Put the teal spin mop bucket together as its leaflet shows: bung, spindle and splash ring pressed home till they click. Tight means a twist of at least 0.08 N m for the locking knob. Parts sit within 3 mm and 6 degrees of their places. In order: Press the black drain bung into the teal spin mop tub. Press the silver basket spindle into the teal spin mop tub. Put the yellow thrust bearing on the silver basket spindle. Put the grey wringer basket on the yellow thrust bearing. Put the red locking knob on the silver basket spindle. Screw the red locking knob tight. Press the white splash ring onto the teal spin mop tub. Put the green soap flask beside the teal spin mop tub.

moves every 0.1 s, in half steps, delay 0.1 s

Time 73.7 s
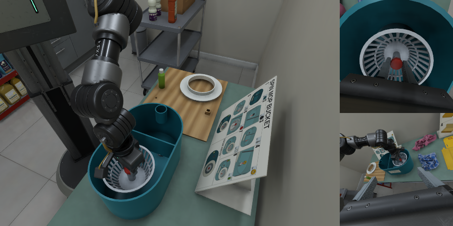C547 R388562316583555504485530406110e276548296 L470644322500600500436500577030e469545377

L500498500500622500500
L500498500500616500512
L500498500500576500500
hold
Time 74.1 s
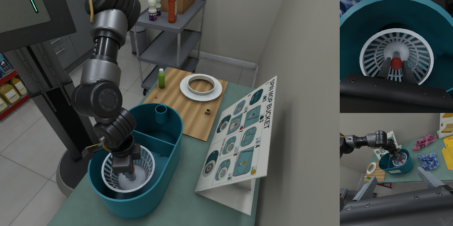C547 R388563316583555504485530406110e276548296 L470644322500600500503500600030e468542376

hold
L502500502
hold
hold
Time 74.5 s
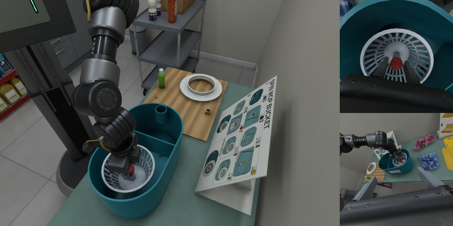C547 R388563316583555504485530406110e276548296 L470644322500600500517500599042e468541376

hold
L500500500500454500500
L500500500500408500500
L500500500500380500500
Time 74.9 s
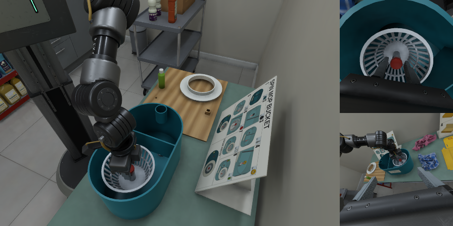C547 R387563316583555504485530406110e276548296 L470644322500600500498500600042e468542376

L500500502500378500500
L500500500500378500500
L500500502500378500500
L500500500500378500500
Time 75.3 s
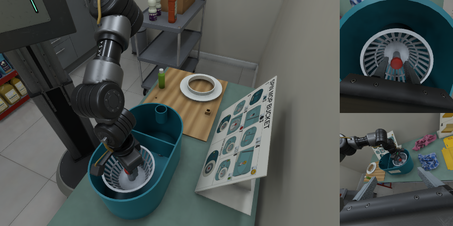C547 R388563316583555504485530406110e276548296 L470644322500600500424500565042e470547377

L500500500500380500500
L500502500500378500500
L500500502500378500500
L500500502500378500500e500506498
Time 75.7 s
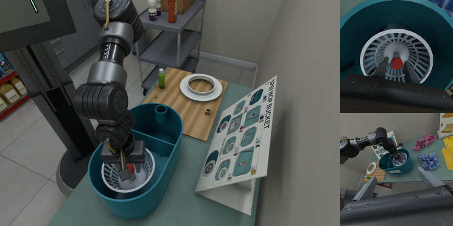C547 R388563316583555504485530406110e276548296 L470644322500600500401500488042e470552378

L500500500500378498500e498496500
L498500500502378498500e494494498
L498500500500376500500e500500500
L500498498500376500500e498496502
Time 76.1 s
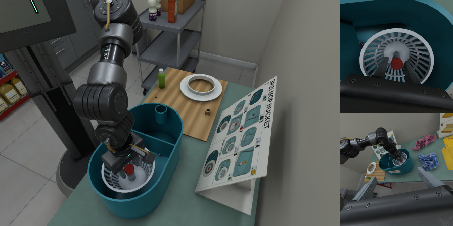C547 R387563316583555504485530406110e277548296 L470644322500600500451500413042e470553378

L500498500500378500500
L500500502500378500500e500502498
L500500502500378500500e502498502
L500500502500378500500e500496496
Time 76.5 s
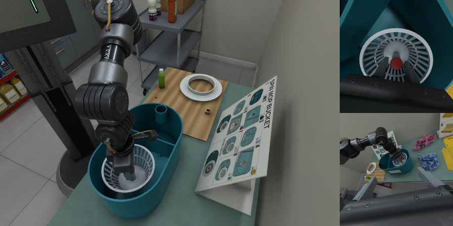C547 R388563316583555504485530406110e276548296 L470644322500600500522500403042e470553378

L500500500500378500500e500500500
L500498500500378500500e500500496
L500500500500378500500e500502496
L500498500500378500500e500502498
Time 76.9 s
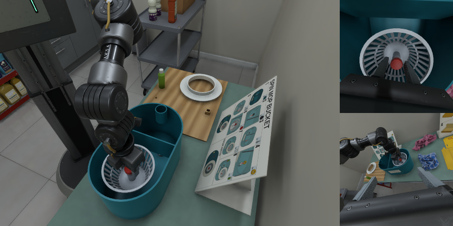C547 R387563316583555504485530406110e276548296 L470644322500600500588500452042e470553378

L500500500500386500500e500500500
L500500500500424500500
hold
hold
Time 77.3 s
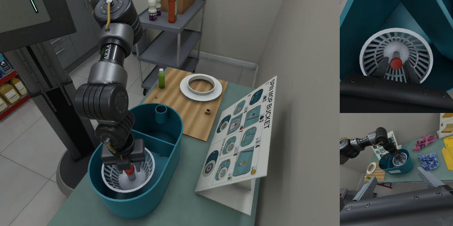C547 R388563316583555504485530406110e276548296 L470644322500600500599500515042e470553378

L500500502500500500484
hold
hold
hold
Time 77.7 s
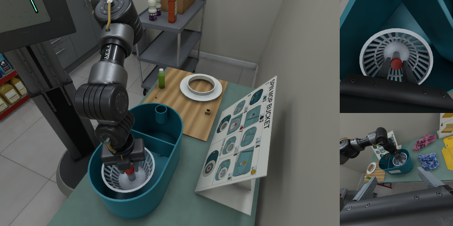C547 R388563316583555504485530406110e276548296 L470644322500600500599500515030e470553378

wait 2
L500500500500548500500
L500500500500594500500
L500500500500620500500
L500498500500620500500
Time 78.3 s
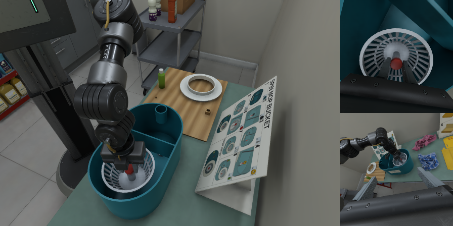C547 R388563316583555504485530406110e276548296 L470644322500600500599500485030e470552378

L500498500500622500500e496466492
L500498500500622500500
L500498500500622500500e496480498
L500498500500622500500e500496498
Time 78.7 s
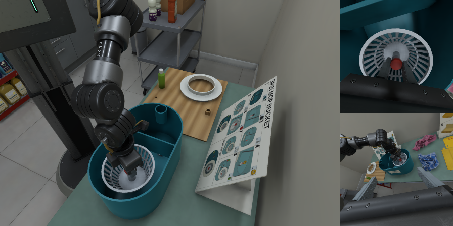C547 R388563316583555504485530406110e276548296 L470644322500600500546500411030e469546377

L500498500500622500500e502502500
L500498500500622500500
L500498502500622500500e500496500
L500498502500622500500e502500500
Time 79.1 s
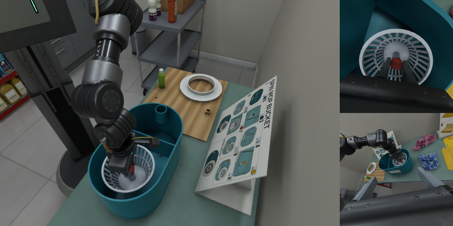C547 R388563316583555504485530406110e277548296 L470644322500600500475500403030e469545377

L500498502500622500500e502500500
L500498500500622500500e500500498
L500498500500622500500e500502498
L500498502500622500500e500500500
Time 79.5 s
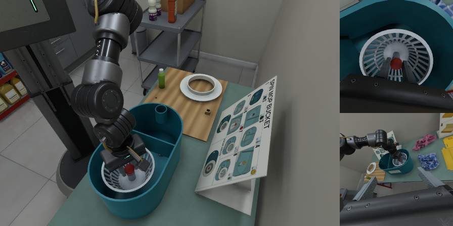C547 R388563316583555504485530406110e276548296 L470644322500600500407500463030e469546377

L500498502500622500500e500496500
L500498502502622500500e496498498
L500498502500622500500e500498498
L500498502500624500500e502498500
